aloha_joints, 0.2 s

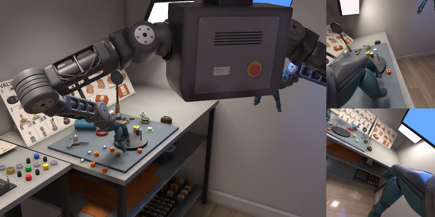R joints -50 46 37 127 74 -56 -30, 330 -418 168, 0 0 -100, 86 50 1, 96, tips 15 -12 123, 21 106 124, 4 106 125, -13 107 122. L joints -33 70 -14 123 65 -25 2, 293 246 64, -17 -29 -94, -86 50 1, 20, tips 15 -22 124, 15 -71 125, 6 -43 75, -10 -40 66. Torso joints 502. Base. Camera -975 498 738, 89 -28 -37, -29 -96 3
[-0.581, 1.217, -0.248, 2.154, 1.137, -0.434, 0.028, 0.21, 0.015, -0.022, 0.124, 0.015, -0.071, 0.125, 0.006, -0.043, 0.075, -0.010, -0.040, 0.066, -0.877, 0.811, 0.641, 2.214, 1.287, -0.979, -0.516, 1.00, 0.015, -0.012, 0.123, 0.021, 0.106, 0.124, 0.004, 0.106, 0.125, -0.013, 0.107, 0.122, 0.502, 0.000, 0.000, 0.000]

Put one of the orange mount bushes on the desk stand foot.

[-0.618, 1.096, -0.102, 2.141, 1.206, -0.579, -0.101, 0.21, 0.015, -0.022, 0.124, 0.015, -0.072, 0.125, 0.006, -0.043, 0.075, -0.010, -0.040, 0.066, -0.877, 0.810, 0.641, 2.214, 1.286, -0.978, -0.516, 1.00, 0.015, -0.012, 0.123, 0.021, 0.106, 0.124, 0.004, 0.106, 0.125, -0.013, 0.107, 0.122, 0.502, 0.000, 0.000, 0.000]
